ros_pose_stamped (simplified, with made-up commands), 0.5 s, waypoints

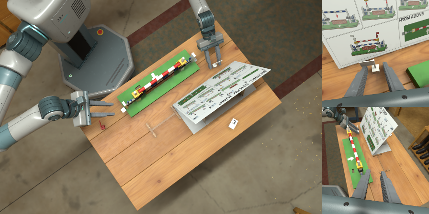R 506 -278 1151, 49 42 -76, 64 -77 0, 30. L 779 229 840, 58 -40 -70, -57 -82 0, 44. Base. Camera 760 -302 2292, -7 12 -99, 85 53 1
right_pose: {position: {x: 0.5055, y: -0.2778, z: 1.1509}, orientation: {x: -0.882, y: -0.322, z: -0.323, w: 0.118}}
right_gripper: {position: 0.0296}
left_pose: {position: {x: 0.7793, y: 0.2294, z: 0.8404}, orientation: {x: 0.882, y: -0.274, z: 0.367, w: 0.115}}
left_gripper: {position: 0.0439}
base: {forward: 0.0000, left: 0.0000, turn_left: 0.000}

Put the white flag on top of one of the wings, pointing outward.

right_pose: {position: {x: 0.5058, y: -0.2779, z: 1.1508}, orientation: {x: -0.882, y: -0.322, z: -0.323, w: 0.118}}
left_pose: {position: {x: 0.7793, y: 0.2298, z: 0.8413}, orientation: {x: 0.882, y: -0.273, z: 0.367, w: 0.114}}
left_gripper: {position: 0.0002}
